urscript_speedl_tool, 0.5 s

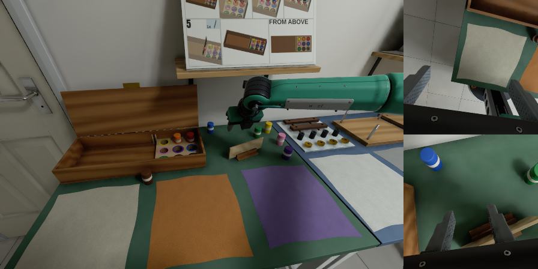R 136 352 530, -8 86 50, 99 0 16, 46. L -425 104 259, 0 100 0, 98 0 21, 110. Base. Head -12 36. Camera 462, 0 59 81, 100 0 0

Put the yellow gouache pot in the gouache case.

speedl(in_tool([0.000, 0.223, 0.008, 0.00, 0.00, 0.00]), a=5) # right
rq_move(149) # right
speedl(in_tool([0.000, 0.001, 0.000, 0.00, 0.00, 0.00]), a=5) # left
rq_move(0) # left
set_base([0.000, 0.000, 0.000])
set_head([0.00, 0.00])
